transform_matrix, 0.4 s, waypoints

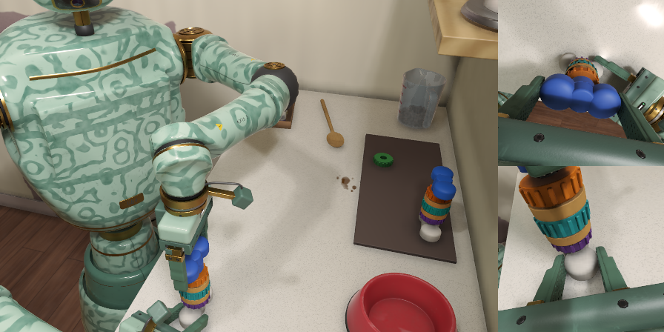R 517 -51 18, -39 82 -42, 90 43 0, 39. L 501 -28 132, -1 0 -100, 65 -76 -1, 92. Base. Camera 953 -243 667, -66 48 -58, 59 81 0
right matrix: -0.175 0.903 -0.391 0.517 0.378 0.429 0.821 -0.051 0.909 -0.004 -0.416 0.018; gripper: 0.039
left matrix: 0.757 0.654 -0.008 0.501 0.654 -0.757 0.000 -0.028 -0.006 -0.006 -1.000 0.132; gripper: 0.092
base: 0.000 0.000 0.000

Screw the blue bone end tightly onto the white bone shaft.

right matrix: -0.179 0.903 -0.391 0.517 0.378 0.430 0.820 -0.051 0.908 -0.001 -0.419 0.018; gripper: 0.000
left matrix: 0.963 -0.269 -0.007 0.501 -0.269 -0.963 -0.005 -0.028 -0.006 0.007 -1.000 0.132; gripper: 0.081
